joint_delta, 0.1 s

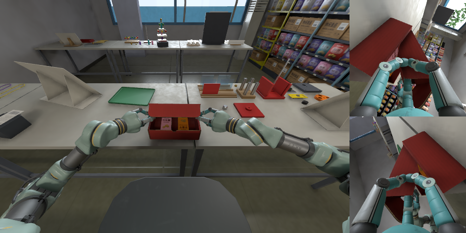R joints 56 58 -65 130 -161 43 87, 529 -125 122, 71 62 -34, -68 46 -57, 4, tips 0 -9 146, 6 -2 145, -11 8 148. L joints 31 41 -29 132 -161 69 53, 531 120 120, 76 -56 -35, 63 47 61, 3, tips 0 7 145, 6 -2 145, -13 -8 148. Torso joints 246. Base. Head 0 42. Camera 106 0 507, 74 0 -68, 0 -100 0

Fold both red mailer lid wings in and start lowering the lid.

R495499495493511478494503t500515492i481494488m521486485 L497503497495516481485512t500510501i509494501m498500498 B500500500
